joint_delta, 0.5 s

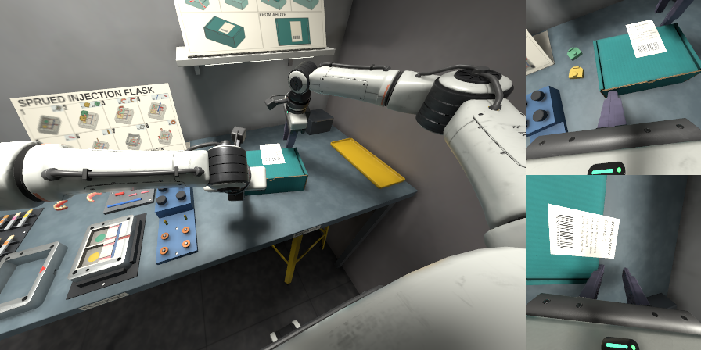R joints 99 42 -103 70 87 -74 -45, 640 -337 875, 28 -8 -96, 92 -26 30, 43. L joints 97 3 -102 99 59 -71 86, 495 -106 865, 55 -19 -81, -33 -94 0, 0. Torso joints 281. Base. Head -22 44. Camera 146 -31 1254, 67 -27 -69, -38 -93 0

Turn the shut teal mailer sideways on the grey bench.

R532567475636478440757501 L501553490498504564415501 B500500500
